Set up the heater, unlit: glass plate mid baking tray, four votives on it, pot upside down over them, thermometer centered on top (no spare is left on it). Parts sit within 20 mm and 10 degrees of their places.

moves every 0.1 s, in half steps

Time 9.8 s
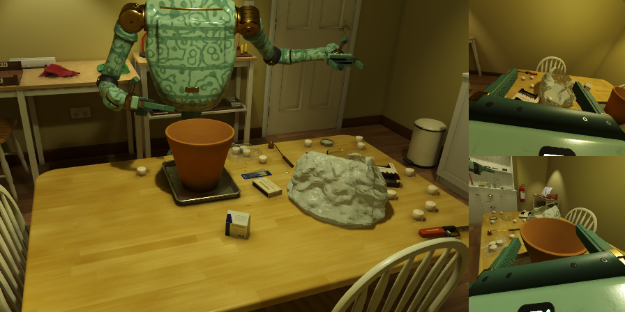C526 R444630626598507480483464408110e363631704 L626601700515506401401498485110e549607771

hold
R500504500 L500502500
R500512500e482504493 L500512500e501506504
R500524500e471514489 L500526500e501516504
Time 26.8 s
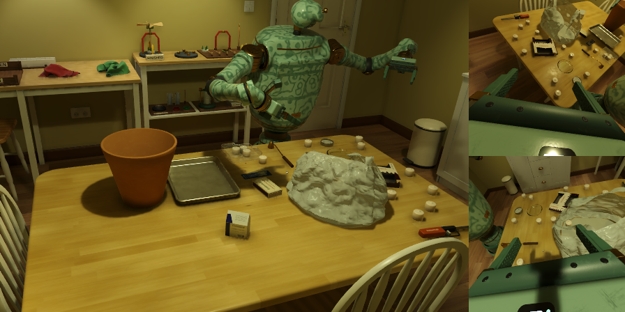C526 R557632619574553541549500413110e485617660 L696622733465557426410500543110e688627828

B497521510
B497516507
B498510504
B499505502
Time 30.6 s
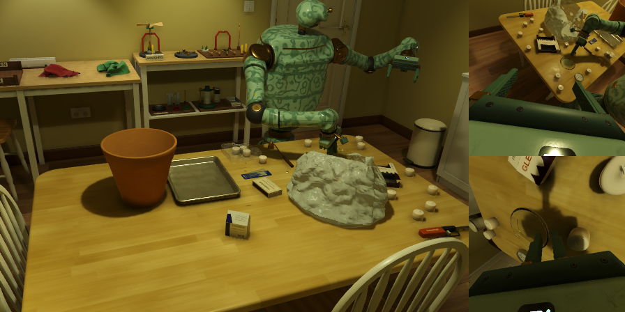C526 R617693673531588535441547435019e528646668 L701621739466558426409500542110e693627835

hold
hold
R498498500
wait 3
R498500502
R497502507
R498504509
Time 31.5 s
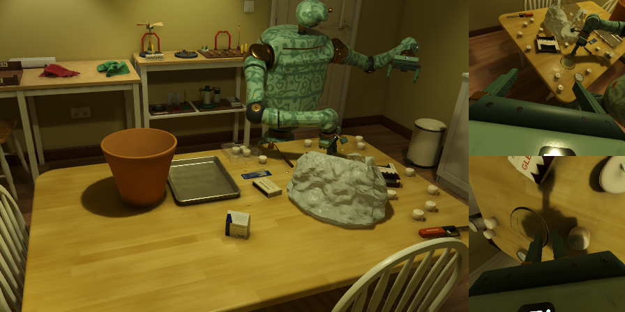C526 R616693674531588535441547435019e528646668 L701622739466558426409500542110e693627835

R500508508
R501508508
R503508506
R503508504
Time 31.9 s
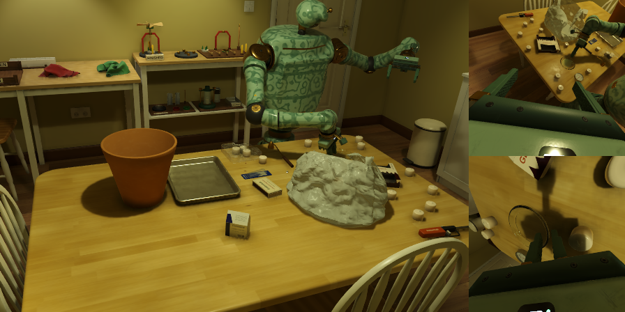C526 R617695675531588535441547435019e528647668 L701621739466558426409500542110e693627835

R503510504
R503508506
R505508505
R503508504
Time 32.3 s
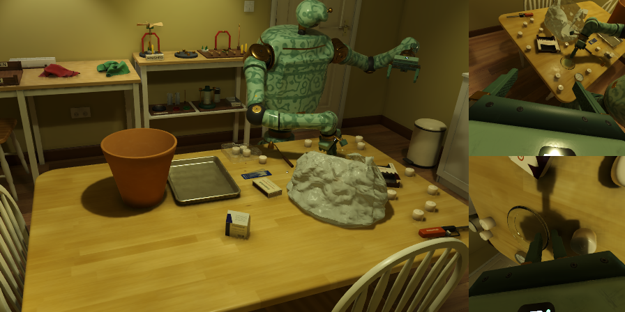C526 R617697676531588535441547435019e529648669 L701621739466558426409500542110e693627835

R503510504e502512510
R503508504
R503508506
R500500500
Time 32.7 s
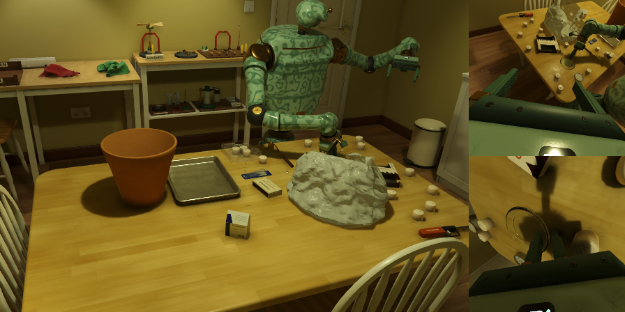C526 R618698677531588535441547435019e529649670 L701621739466558426409500542110e693627835

hold
hold
hold
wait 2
R500502502500500500481
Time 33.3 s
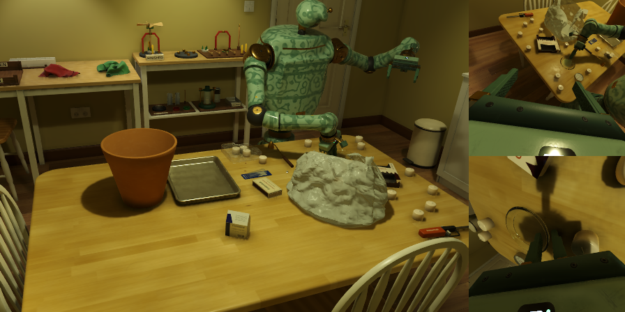C526 R618698677531588535441547435019e529649670 L701621739466558426409500542110e693627835

R503506504
hold
hold
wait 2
Re500514510
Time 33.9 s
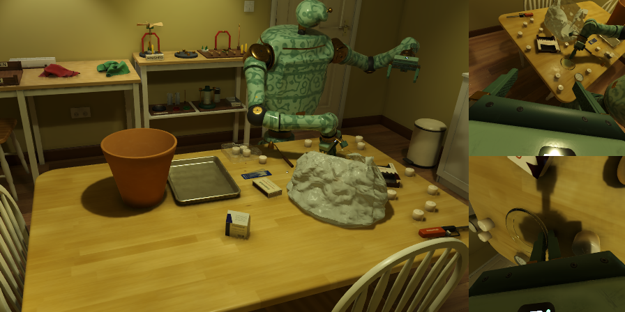C526 R618699677531588535441547435007e530649670 L701621739466558426409500542110e693627835

Re505530526
Re507542537
Re512544543
R498506502e514544544
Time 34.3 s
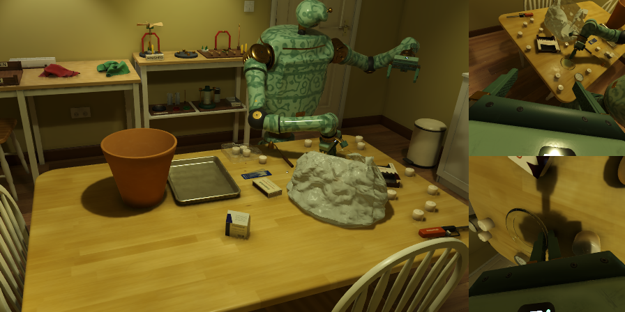C526 R618698677531588535441547435007e531657676 L701621739466558426409500542110e693627835

Re516538544
hold
hold
hold
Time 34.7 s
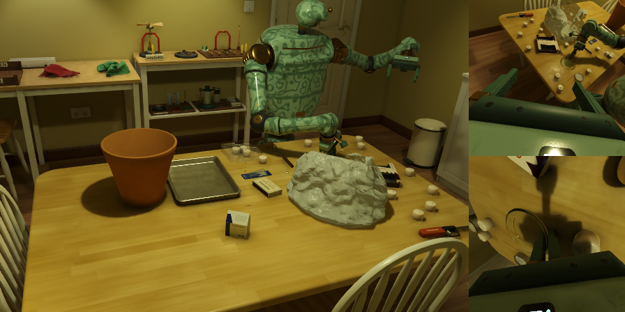C526 R618698677531588535441547435007e533661682 L701621739466558426409500542110e693627835

R498482500
R493456497500502500500e489480476
R480428490498506500500e470460457
R459418485498512500500e448450451
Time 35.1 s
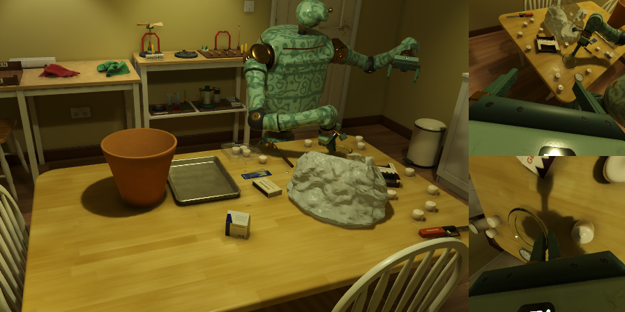C526 R615688675532589533438546436007e531657677 L701621739466557426409500542110e693627835

R431442478500522502500e423466470
R405474471501528504500e402486498
R392494467499532504500
R392498465497534505500
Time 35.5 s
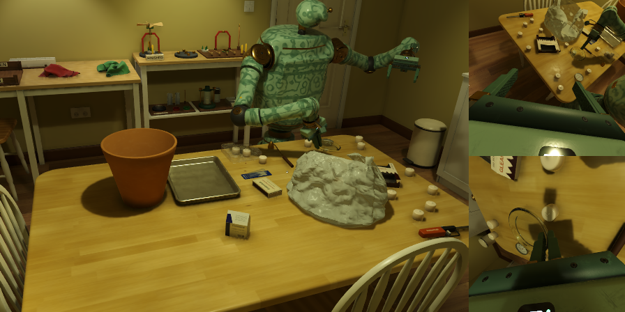C526 R596683669536590524425544450007e511652675 L701621739466557426409500542110e693627835

R392500467499532504500
R392500467499532504500
R390500466497534507500
R390500466497534507500e408472544
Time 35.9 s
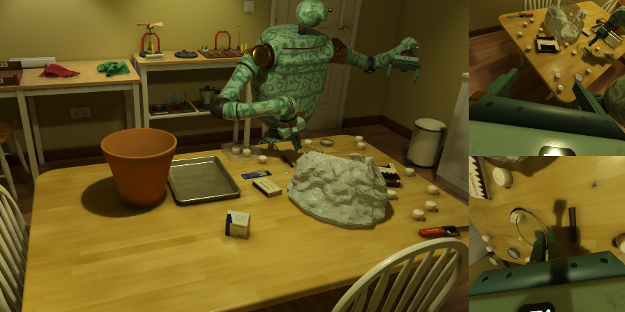C526 R576683663538591515415541467007e489648682 L701621739466557426409500542110e693627835

R392500467499532504500
R392500467498532502500
R392498465496532503500
R392498467498532502500e434462559
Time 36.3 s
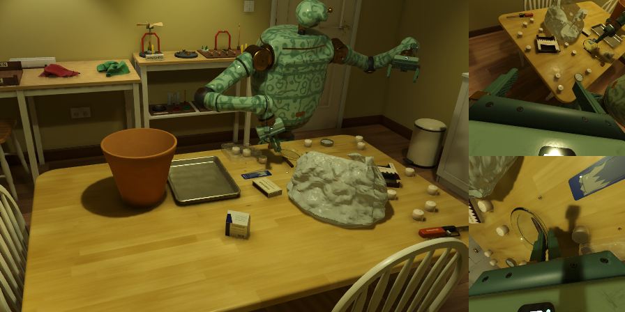C526 R550683655538592503408538490007e471639693 L701621739466557426409500542110e693627835

R392498467498532500500e447476565
R394500467498532500500e458492569
R392500465498534500500
R390500466498534498500
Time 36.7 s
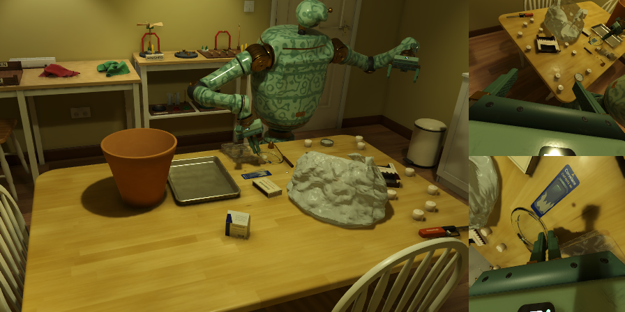C526 R527683648538592493409539512007e462636707 L701621739466557426409500542110e693627835

R390500468497534496500
R390500468499534496500
R390500466499534496500
R390502466499534494500
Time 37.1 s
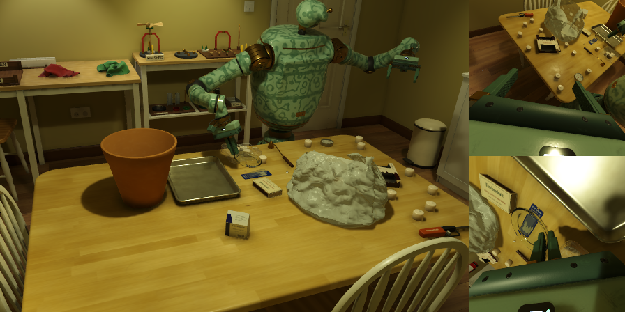C526 R504682640538591482416542533007e460638717 L701621739466557426409500542110e693627835

R388502468497534494500
R388500468497534494500
R390500468497534494500
R390502468499534492500
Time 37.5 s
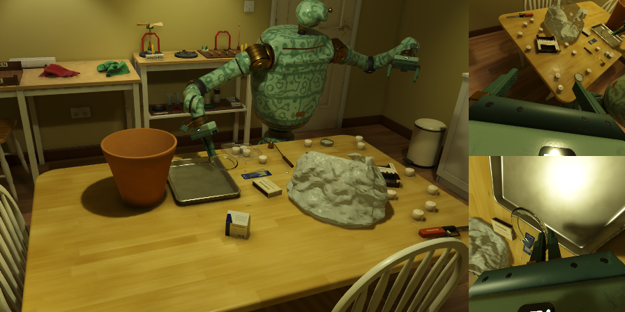C526 R481682633537588471428547551007e459639721 L701621739466557426409500542110e693627835

R392502467499532492500e504504491
R398508468497530494500e507506484
R426528475497524496500
R456548480500516498500
